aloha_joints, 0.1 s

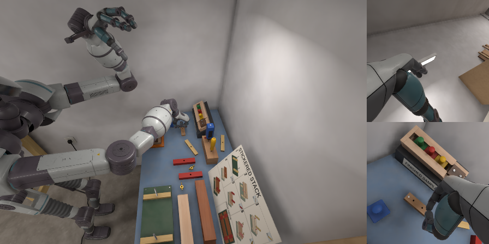R joints 105 -6 -92 59 58 -71 62, 806 297 75, -19 -3 -98, 97 16 -20, 0, tips 24 45 133, 28 66 135, 9 55 82. L joints 103 33 -17 125 56 -77 25, 615 84 755, 71 -46 -54, -38 40 -83, 119, tips 21 14 152, 30 -130 154, 6 -130 154. Torso joints 452. Base. Camera 757 -545 962, 6 71 -70, 99 -10 -1
[1.797, 0.571, -0.289, 2.189, 0.982, -1.341, 0.443, 1.00, 0.021, 0.014, 0.152, 0.030, -0.130, 0.154, 0.006, -0.130, 0.154, 1.837, -0.110, -1.598, 1.037, 1.019, -1.239, 1.077, 0.00, 0.024, 0.045, 0.133, 0.028, 0.066, 0.135, 0.009, 0.055, 0.082, 0.452, 0.000, 0.000, 0.000]

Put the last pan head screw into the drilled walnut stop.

[1.794, 0.572, -0.289, 2.190, 0.981, -1.341, 0.443, 1.00, 0.021, 0.013, 0.152, 0.030, -0.130, 0.154, 0.006, -0.130, 0.154, 1.841, -0.003, -1.609, 1.306, 0.967, -1.299, 1.233, 0.00, 0.025, 0.048, 0.132, 0.028, 0.063, 0.134, 0.009, 0.055, 0.081, 0.453, 0.000, 0.000, 0.000]
